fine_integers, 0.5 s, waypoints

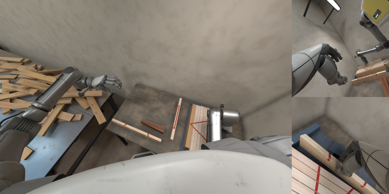R 261 -556 83, 16 24 -96, -48 -83 -29, 13, tips 16 35 134, 18 64 135, 6 64 135, -12 62 130. L 557 100 323, -21 -77 -60, 10 60 -80, 63, tips 12 -11 134, 25 -90 135, 6 -90 136, -11 -90 131. Base. Head -10 54. Camera 126 -13 804, 57 -10 -81, -18 -98 0
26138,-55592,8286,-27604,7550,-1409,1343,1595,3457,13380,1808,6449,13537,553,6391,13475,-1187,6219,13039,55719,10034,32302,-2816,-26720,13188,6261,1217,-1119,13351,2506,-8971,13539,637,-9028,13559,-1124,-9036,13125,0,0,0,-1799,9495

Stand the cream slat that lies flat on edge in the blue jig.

27294,-55706,5296,-26821,7317,-1567,0,1441,7385,11489,2142,4066,12509,545,5392,12981,-1133,5615,12835,55672,9978,32303,-2821,-26715,13192,6211,1206,-1152,13349,2458,-8982,13539,609,-9071,13556,-1169,-9062,13125,1,-2,4,-1794,9494
